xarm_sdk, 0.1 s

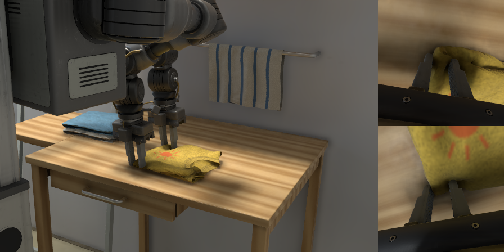R 367 24 18, 10 -6 -99, 8 -99 7, 26. L 530 40 19, 6 -8 -99, 8 -99 9, 26. Base. Camera -528 -834 524, 76 57 -31, 61 -79 3
right.set_servo_cartesian([367.2, 23.7, 17.8, 176.2, -5.2, 5.0])
right.set_gripper_position(200)
left.set_servo_cartesian([529.6, 40.1, 19.2, 174.9, -3.1, 4.7])
left.set_gripper_position(198)
base.move(0.0, 0.0, 0.0)

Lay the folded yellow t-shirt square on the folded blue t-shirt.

right.set_servo_cartesian([368.0, 21.9, 17.1, 176.0, -5.1, 5.0])
right.set_gripper_position(161)
left.set_servo_cartesian([530.5, 39.0, 17.0, 174.7, -3.1, 4.7])
left.set_gripper_position(161)
base.move(0.1, 0.0, 0.0)
